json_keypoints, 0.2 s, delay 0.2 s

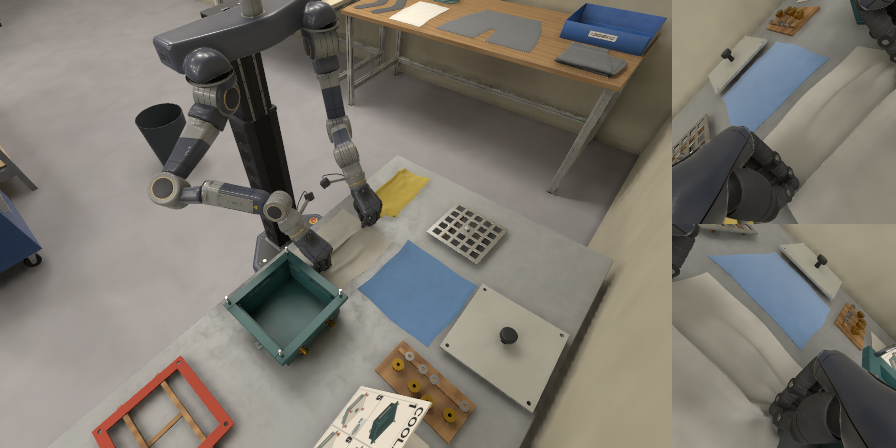R 498 -253 25, 0 0 -100, 98 18 0, 0, tips 13 43 124, 21 47 125, 3 53 127, -13 47 122, -27 48 110. L 494 -49 25, 0 0 -100, -98 22 0, 0, tips 14 -46 122, 22 -49 125, 4 -47 125, -12 -47 122, -28 -49 109. Base. Camera 976 -631 916, -47 44 -76, 73 68 -5
{"right": {"points": [498.0, -253.4, 145.5, 488.5, -254.8, 25.5, 508.1, -251.2, 25.5], "thumb": [12.9, 43.0, 124.1], "index": [21.2, 47.5, 124.7], "middle": [3.0, 53.0, 127.0], "ring": [-12.6, 46.8, 121.7], "little": [-27.1, 48.5, 109.6]}, "left": {"points": [494.5, -49.2, 144.6, 484.6, -47.0, 24.6, 504.1, -51.4, 24.6], "thumb": [13.8, -45.8, 122.3], "index": [22.1, -49.4, 125.2], "middle": [3.8, -46.7, 124.7], "ring": [-12.4, -47.3, 121.6], "little": [-27.6, -48.8, 109.4]}, "base": [0.0, 0.0, 0.000]}

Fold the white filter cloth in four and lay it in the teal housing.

{"right": {"points": [498.1, -252.9, 154.8, 488.6, -254.3, 34.8, 508.3, -250.6, 34.9], "thumb": [17.5, 64.3, 115.0], "index": [19.5, 36.3, 119.8], "middle": [4.1, 43.6, 121.9], "ring": [-12.6, 47.3, 121.6], "little": [-27.0, 48.4, 109.6]}, "left": {"points": [494.0, -49.0, 154.8, 484.0, -46.8, 34.8, 503.6, -51.2, 34.7], "thumb": [17.5, -61.7, 115.1], "index": [20.1, -39.4, 121.2], "middle": [4.8, -44.7, 122.7], "ring": [-12.4, -51.2, 121.6], "little": [-27.6, -51.8, 109.4]}, "base": [-0.2, -0.2, 0.000]}
